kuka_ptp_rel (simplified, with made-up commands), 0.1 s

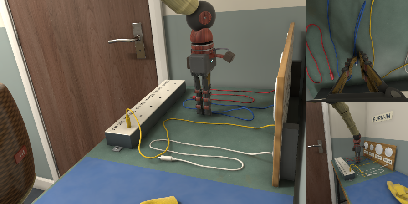R joints -13 57 5 72 0 46 -141, 746 167 26, 0 0 -100, -44 -90 0, 17. Torso joints 264. Base. Camera 689 -670 411, -12 91 -39, 99 8 -12

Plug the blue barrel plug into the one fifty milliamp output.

; hold
